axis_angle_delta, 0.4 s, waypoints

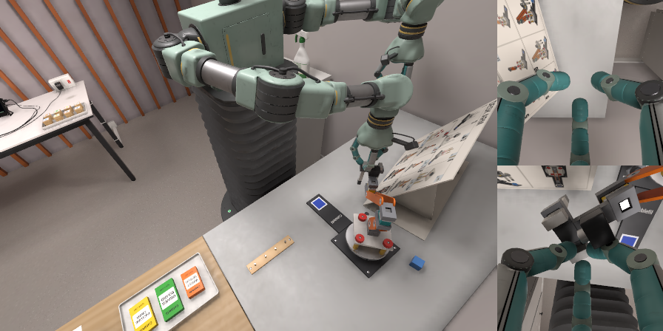R 497 130 174, 2 -2 -100, -33 -95 1, 13, tips 0 -13 145, 13 9 146, -11 10 145. L 405 327 314, 0 0 -100, -87 -50 0, 25, tips 0 21 146, 18 -10 146, -18 -10 146. Base. Camera 737 -382 725, -63 30 -72, 55 82 -14

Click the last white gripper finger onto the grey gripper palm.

right position: -0.1 0.0 0.7; rotation: 0.38 0.69 0.62 0.1; gripper: 1.5; thumb: 0.0 -0.1 0.0; index: 0.0 0.0 -0.1; middle: -0.2 0.0 0.0
left position: 0.0 0.0 0.0; rotation: 0.26 -0.95 -0.17 0.1; gripper: 2.6; thumb: 0.0 0.0 0.0; index: 0.0 0.0 0.0; middle: 0.0 0.0 0.0
base: 0.0 0.0 0.0
